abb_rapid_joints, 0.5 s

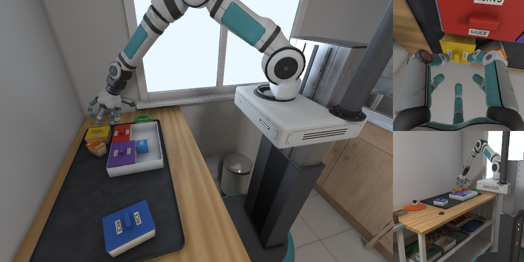R joints 23 49 87 22 14 -85, 745 -265 1022, 51 -12 -85, 65 70 30, 66, tips 0 -41 146, 39 -13 146, 24 33 146, -24 33 146, -39 -13 146. Torso joints 826. Base. Camera 476 544 1428, -18 -82 -55, -98 21 1
MoveAbsJ [22.9,48.5,87.0,21.7,13.8,-85.2], vmax, fine, tool0;
g_MoveTo 65.9;
Set_thumb [0.0,-41.1,146.3];
Set_index [39.0,-12.7,146.5];
Set_middle [24.0,33.2,146.3];
Set_ring [-23.9,33.1,146.4];
Set_little [-38.9,-13.1,146.1];
Set_torso [825.6];
Set_base [0.0,0.0,0.0];

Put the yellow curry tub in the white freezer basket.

MoveAbsJ [22.1,55.8,71.5,6.9,28.5,-50.5], vmax, fine, tool0;
g_MoveTo 66.4;
Set_index [39.5,-12.8,147.0];
Set_middle [24.2,33.9,145.6];
Set_ring [-23.6,32.8,146.1];
Set_little [-39.0,-13.2,146.1];
Set_base [-0.2,0.1,0.0];
